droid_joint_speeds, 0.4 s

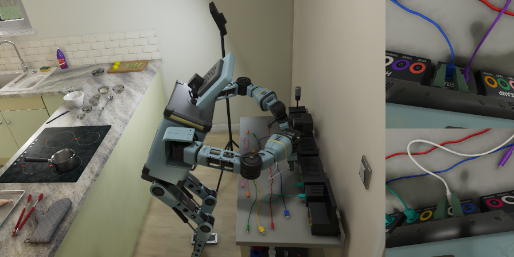R joints 109 20 -85 75 80 -88 55, 595 -98 53, 5 1 -100, -1 100 1, 11. L joints 115 38 -97 93 70 -71 59, 615 204 51, 34 0 -94, 1 100 0, 19. Torso joints 397. Base. Camera 412 -1520 1239, -19 83 -53, 98 14 -13

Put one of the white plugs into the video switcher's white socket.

[-0.01, -0.01, 0.00, -0.02, -0.01, 0.01, -0.01, 1.00, 0.00, 0.00, 0.00, 0.01, 0.00, 0.00, 0.01, 1.00, 0.000, -0.001, 0.000, 0.001]
